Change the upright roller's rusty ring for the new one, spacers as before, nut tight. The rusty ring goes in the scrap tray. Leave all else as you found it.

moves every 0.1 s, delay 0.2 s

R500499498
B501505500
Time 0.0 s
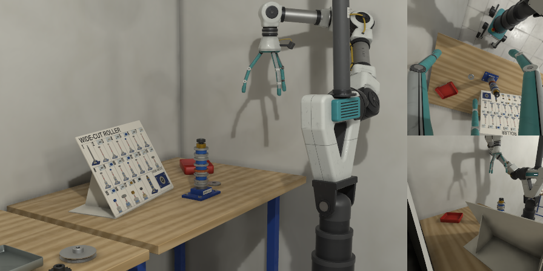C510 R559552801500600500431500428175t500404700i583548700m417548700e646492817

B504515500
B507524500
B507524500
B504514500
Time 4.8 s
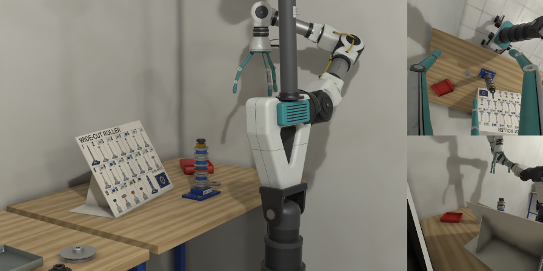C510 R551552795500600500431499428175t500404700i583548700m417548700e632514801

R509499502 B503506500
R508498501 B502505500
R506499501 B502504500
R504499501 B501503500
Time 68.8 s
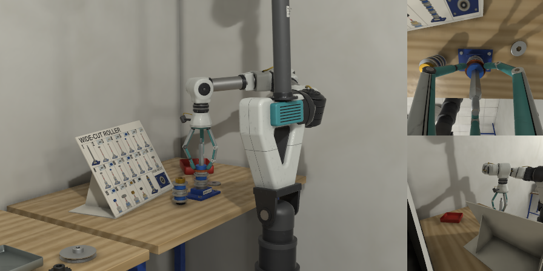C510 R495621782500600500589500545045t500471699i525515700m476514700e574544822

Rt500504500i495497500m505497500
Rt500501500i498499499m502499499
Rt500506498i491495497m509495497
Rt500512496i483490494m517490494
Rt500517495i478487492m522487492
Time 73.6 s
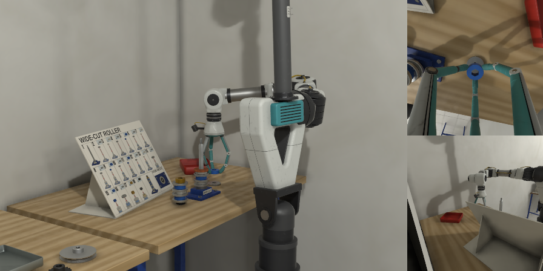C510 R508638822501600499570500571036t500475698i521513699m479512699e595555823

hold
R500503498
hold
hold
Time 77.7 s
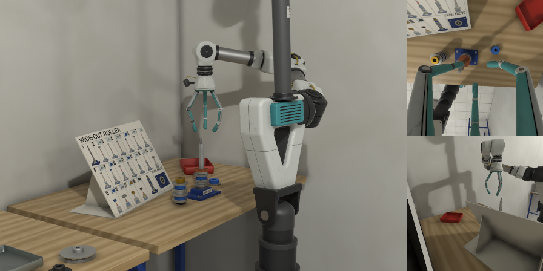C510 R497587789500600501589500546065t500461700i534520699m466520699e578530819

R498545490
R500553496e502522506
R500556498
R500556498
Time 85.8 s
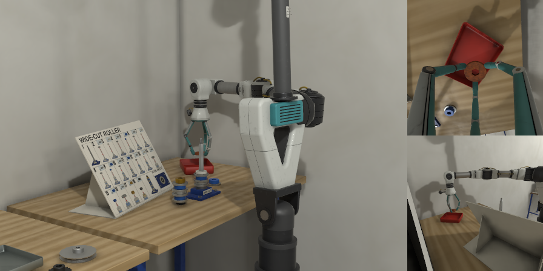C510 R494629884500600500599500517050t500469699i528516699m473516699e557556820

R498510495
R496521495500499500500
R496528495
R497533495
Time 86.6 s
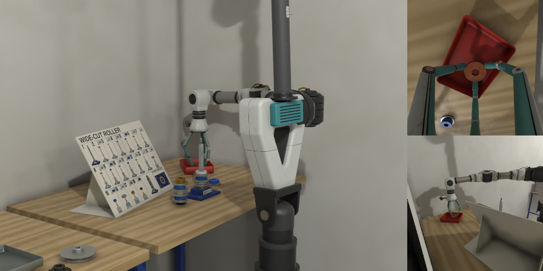C510 R492644883500600500598500517050t500469699i528516699m473516699e555563819

R501502497
hold
hold
hold
Rt500512498i484491496m516490496
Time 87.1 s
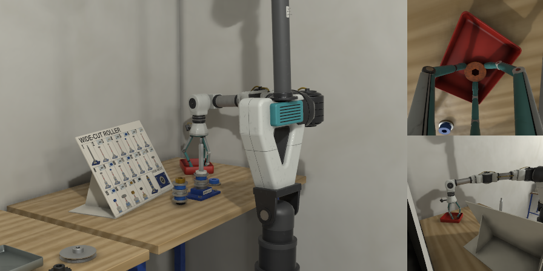C510 R492646883500600500598500517050t500469699i528516699m473516699e555564819

Rt500504499i495497499m505497499
Rt500499500i501500500m500501500
Rt500499500i501501500m499501500
Rt500499500i501501500m499501500
Rt500498500i502501500m498501500
Rt500496500i503502500m496502500
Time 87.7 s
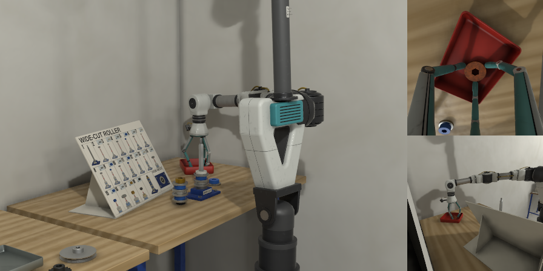C510 R492646883500600500598500517054t500467699i530517699m471517699e555564819

Ri503502500m496502500
Ri502501500
Rm499501500
hold
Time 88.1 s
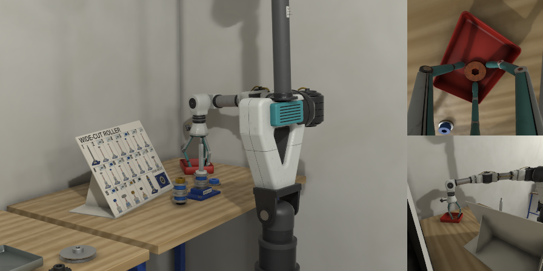C510 R492646883500600500598500517062t500463699i533519699m467519699e555564819

hold
R500497498
R500493498
R500486498
R501475497
R502467496t500499500
R503467488
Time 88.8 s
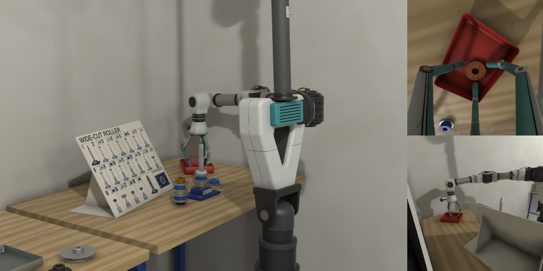C510 R492643883500600500598500517062t500463699i533519699m467519699e556562819

R505473477e525482506
R510481461
R514487446
R516491435
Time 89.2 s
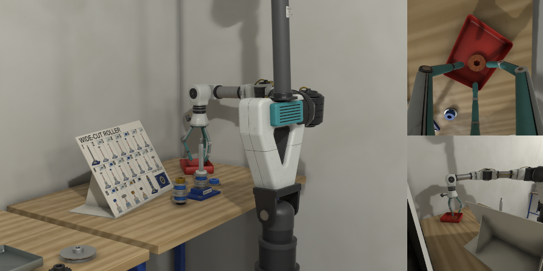C510 R493634878500600501598500517062t500462699i533519699m467519699e564556821

R517495431
R517497430
R517499430m500499500
R517500430
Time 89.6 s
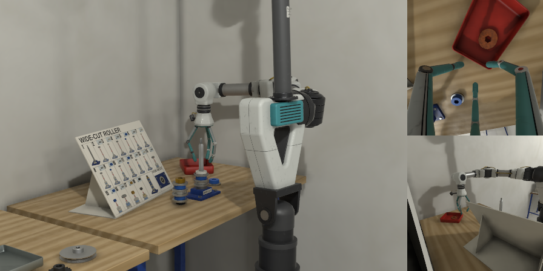C510 R499632857500600501598500517062t500462699i533519699m467519699e582553823

R516503430
R515506434
R514510440
R511513456e512504499
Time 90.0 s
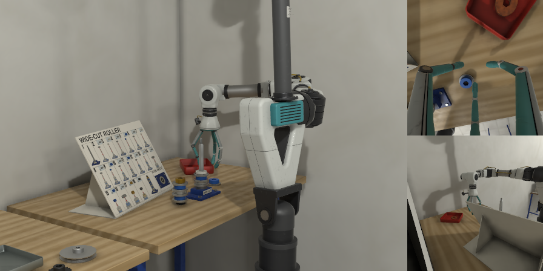C510 R505633834500600501598500517062t500462699i533519699m467519699e593553823

R507513472e509502499
R503509486e503503500
Re501503500
hold
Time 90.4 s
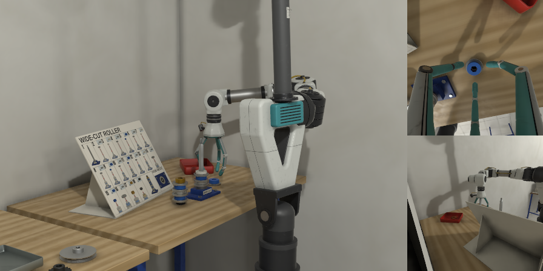C510 R508637823500600501598500517062t500462699i533519699m467519699e596554822

R500499498
hold
hold
R500505499t500498500i501501500m499501500
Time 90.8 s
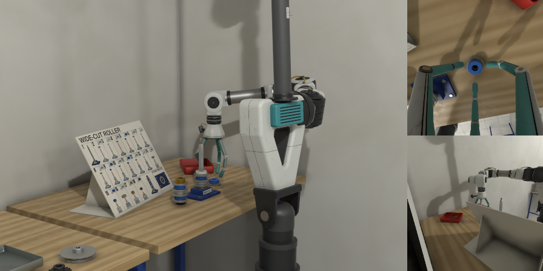C510 R508637822500600500598500517062t500462699i533519699m467519699e596554822

R500512499
R500520499i501501500
R500524498
R500521498
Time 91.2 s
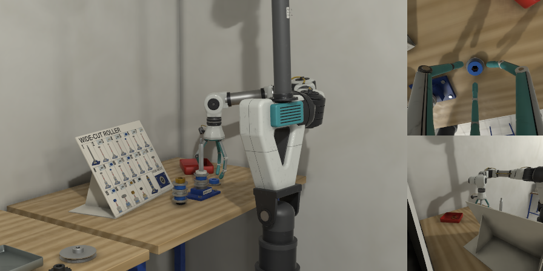C510 R508641822500600500598500517065t500461699i533519699m467519699e596555823

R500515498
hold
R500502499
hold
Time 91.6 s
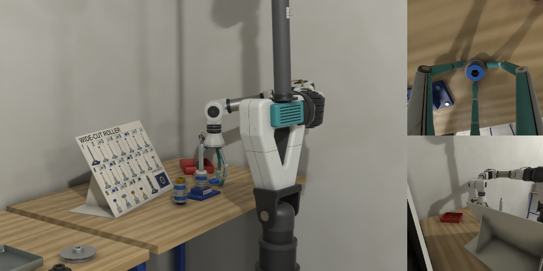C510 R508647822500600500598500517065t500461699i534520699m466520699e595558823

Rm499500501
Ri501500501
hold
Rt500505500i496497500m504498500
hold
Rt500505500
Rt500504500i496498500m504498500
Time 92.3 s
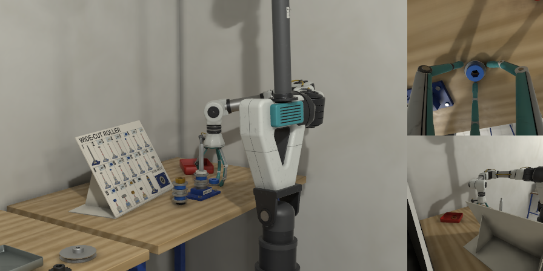C510 R508647822500600500599500517062t500463699i533519699m467519699e595558823

Rt500504500i496498500
Rt500499500i496498500m504497500
Rt500499500i501500500m504497500
Ri501500500
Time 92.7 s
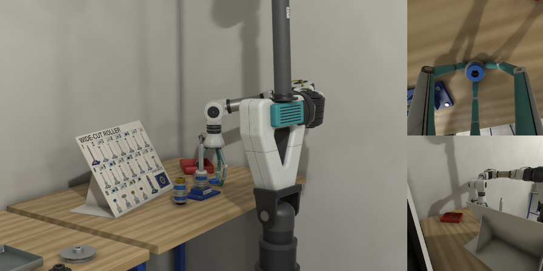C510 R508647822500600500598500517055t500466699i529517699m471517699e595558823

Rm504498500
Rm504498500
Rm504498500
Rm504498500
Rt500502500i497498500m503498500
Rt500507498i491495498m508495498
Rt500511498i486492497m513492497
Rt500511498i486492497m514492496
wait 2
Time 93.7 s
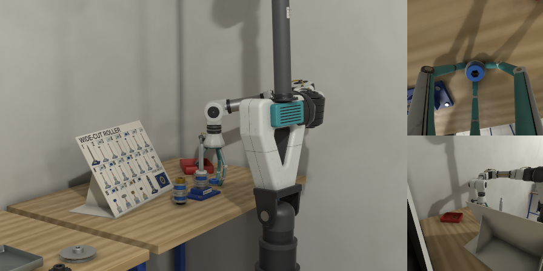C510 R508647822500600500598500517051t500468699i529516699m474515699e595558823

Rt500509498
R500498498
R500490498
R500479498
R499461498500502501500e507484498
R500445497500504500500
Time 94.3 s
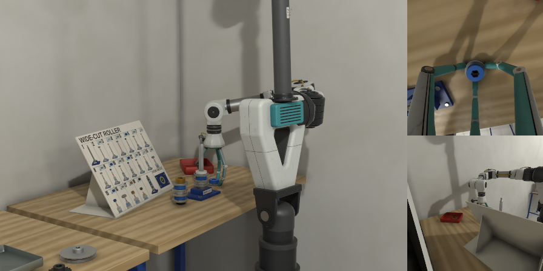C510 R508646822500600500598500517050t500468699i529516699m474515699e595557823

R499434495500506500500
R498429492500507500500
R496427488500508500500
R495427484500508500500
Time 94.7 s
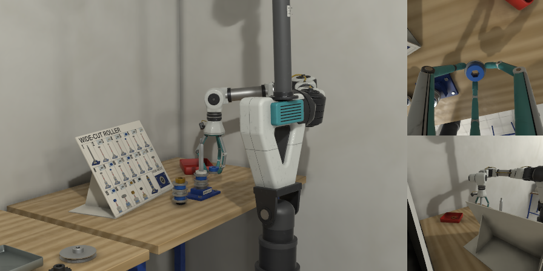C510 R508629821500600500599500513050t500468699i529516699m474515699e597550822

R493428477500508499500e491472497
R491431471500508499500
R488438462500508499500
R485446453500508500500
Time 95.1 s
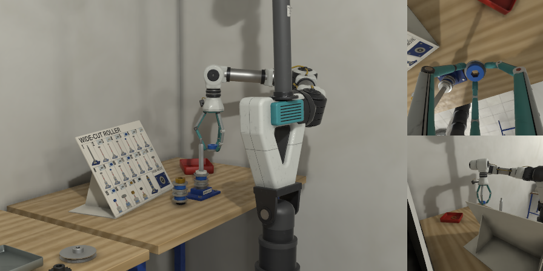C510 R506605816499600500600501503050t500468699i529516699m474515699e594541821

R482458443500508500500
R480471437500508500500e471478495
R480486437500508499500e469482495
R482498443500508499500e471488496
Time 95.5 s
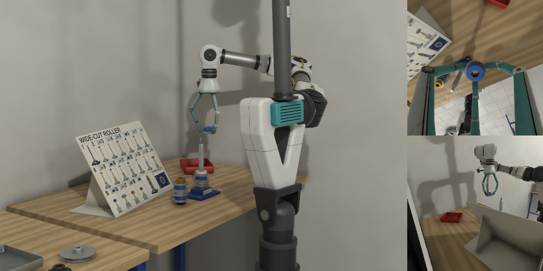C510 R501588801499600500600501494050t500468699i529516699m474515699e584532819

R488508459499508500500e480497498
R493511475499507500500e491501500
R498509488
hold
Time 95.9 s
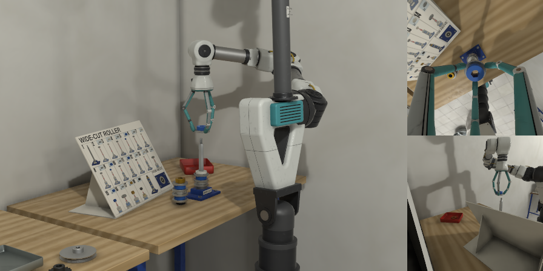C510 R496588783500600501599500485050t500468699i528516699m474515699e575529818

hold
R500499498
Rm514493497
hold
hold
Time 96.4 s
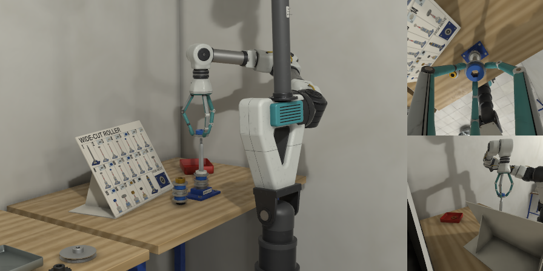C510 R495590782500600500598500482050t500468699i529516699m474515699e575529818

hold
R499499499
R499500500
hold
hold
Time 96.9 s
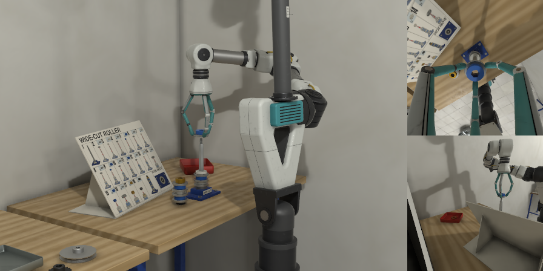C510 R495590782500600500598500482050t500468699i529516699m474515699e575529818

hold
R500502497
R500506497
R500511497
R500515498
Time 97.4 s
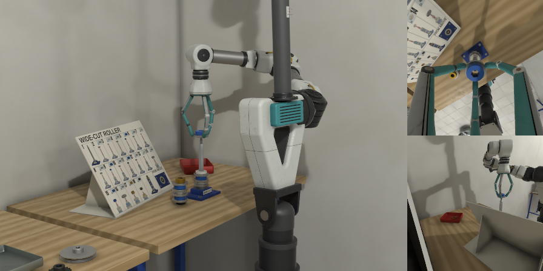C510 R495591782500600500598500482050t500468699i529516699m474515699e575529818

R500518498
R500519498
R500518498
R500519498
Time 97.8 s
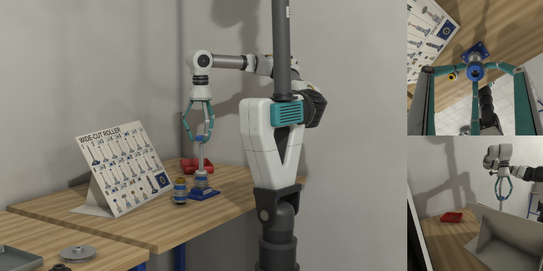C510 R495597782500600500598500482050t500468699i529516699m474515699e575532819

R500522499i486493496
R500526499
R500535498
R500542499e503518505
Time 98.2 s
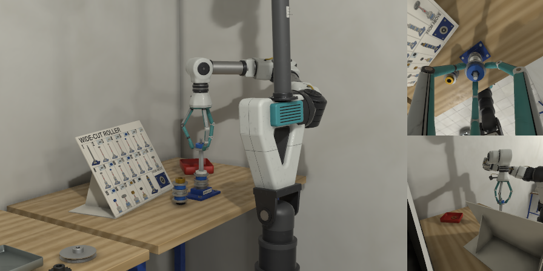C510 R495605782500600500598500482050t500468699i528517699m474515699e574536820

R501542498
R501536498
R501527498
R500517499500501501500
